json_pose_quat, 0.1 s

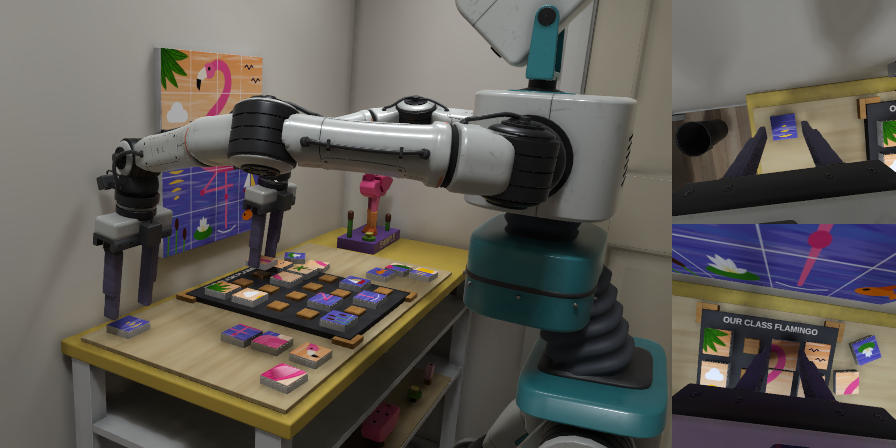R 615 -46 64, 13 -1 -99, -1 -100 1, 48. L 653 298 58, 14 0 -99, 1 -100 1, 64. Base. Camera -92 993 455, 44 -86 -24, -88 -47 6
{"right": {"position": [0.615, -0.046, 0.064], "rotation": [0.004, 0.998, -0.005, 0.064], "gripper": 0.048}, "left": {"position": [0.653, 0.298, 0.058], "rotation": [0.002, 0.998, 0.007, 0.068], "gripper": 0.064}, "base": [0.000, 0.000, 0.000]}

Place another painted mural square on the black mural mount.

{"right": {"position": [0.617, -0.046, 0.053], "rotation": [0.001, 0.998, -0.003, 0.068], "gripper": 0.046}, "left": {"position": [0.653, 0.299, 0.048], "rotation": [0.000, 0.998, 0.008, 0.069]}}
